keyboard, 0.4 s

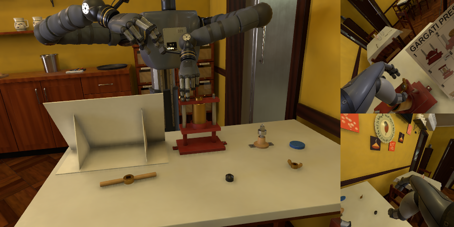R -55 30 704, 58 81 1, 49 -34 -81, 59, tips 15 10 124, 24 84 125, 6 84 125, -10 40 66, -22 39 60. L 45 232 875, 0 100 0, 7 0 100, 50, tips 19 -13 125, 24 -78 125, 6 -79 126, -10 -40 66, -22 -39 60. Camera 465, -2 33 95, 100 6 0

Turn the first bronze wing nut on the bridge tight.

R> x1 L> d3 s2 x1 thumb -3 -1 -1
